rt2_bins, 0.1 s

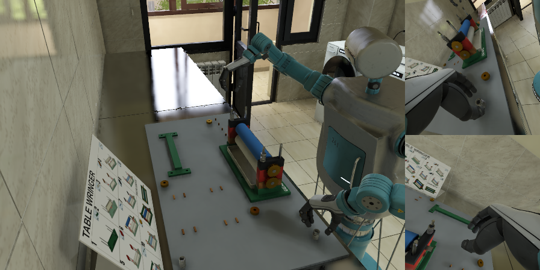R 449 -371 253, 18 21 -96, 97 -21 14, 29, tips 15 25 125, 21 68 125, 4 69 125. L 393 243 60, 0 -1 -100, -50 86 0, 36, tips 15 -21 125, 21 -73 125, 4 -72 125. Base. Camera 851 747 713, -20 -84 -50, -97 25 -2

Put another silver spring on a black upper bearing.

0 128 128 128 128 128 128 180 128 128 128 128 128 128 128 128 128 128 128 122 129 128 128 159 128 128 128 128 128 128 128 128 128 128 128 128
